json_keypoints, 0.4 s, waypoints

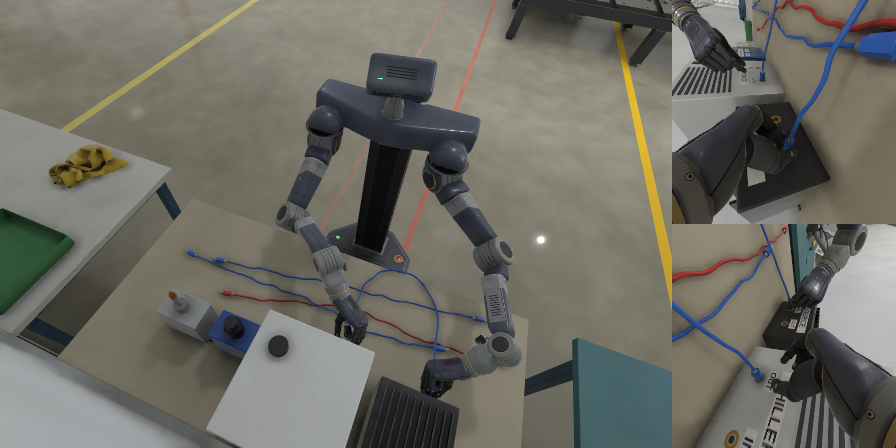R 665 105 115, 70 0 -72, 0 100 0, 15, tips 15 25 125, 15 68 125, 6 43 74, -10 40 66, -22 39 60. L 695 360 61, 72 -3 -70, 4 100 0, 2, tips 21 -35 124, 15 -59 126, 7 -45 63, -10 -43 56, -22 -42 51. Base. Camera 944 148 1058, -55 -19 -81, -37 93 4
{"right": {"points": [582.0, 105.2, 200.8, 665.4, 87.6, 114.6, 665.4, 123.0, 114.6], "thumb": [15.0, 25.4, 124.7], "index": [15.2, 68.2, 124.9], "middle": [6.2, 43.3, 73.8], "ring": [-9.8, 40.4, 65.6], "little": [-21.5, 38.8, 59.6]}, "left": {"points": [609.1, 363.8, 144.1, 695.5, 371.2, 60.5, 694.6, 348.8, 60.5], "thumb": [20.9, -34.5, 123.9], "index": [15.5, -58.6, 125.9], "middle": [6.5, -45.2, 62.9], "ring": [-10.0, -43.0, 55.8], "little": [-21.8, -41.7, 50.6]}, "base": [0.0, 0.0, 0.000]}

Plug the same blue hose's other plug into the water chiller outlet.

{"right": {"points": [582.1, 105.2, 200.9, 665.5, 87.6, 114.6, 665.5, 123.1, 114.6], "thumb": [15.2, 25.4, 124.8], "index": [15.1, 68.3, 124.8], "middle": [6.4, 43.6, 73.2], "ring": [-9.8, 40.5, 65.5], "little": [-21.1, 38.8, 59.1]}, "left": {"points": [609.8, 363.6, 144.3, 696.3, 374.5, 60.6, 695.1, 345.5, 60.7], "thumb": [20.6, -29.4, 123.8], "index": [15.0, -64.9, 125.7], "middle": [6.5, -45.2, 64.0], "ring": [-10.1, -42.7, 56.7], "little": [-21.3, -41.3, 50.9]}, "base": [-0.3, -0.1, 0.000]}
